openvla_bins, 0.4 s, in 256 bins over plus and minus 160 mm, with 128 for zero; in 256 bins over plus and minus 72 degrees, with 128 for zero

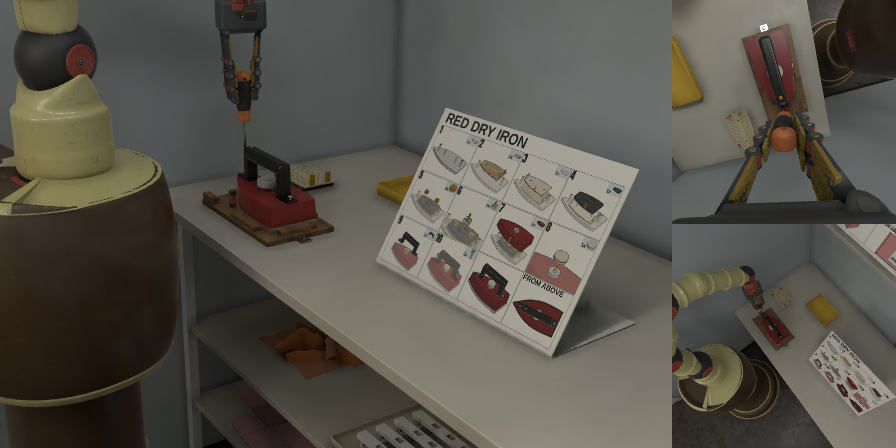R -184 -265 1904, 0 93 37, -94 12 -32, 30. Base. Camera 701, 1 -93 -37

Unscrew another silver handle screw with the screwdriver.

130 128 127 128 211 161 42 128 128 128
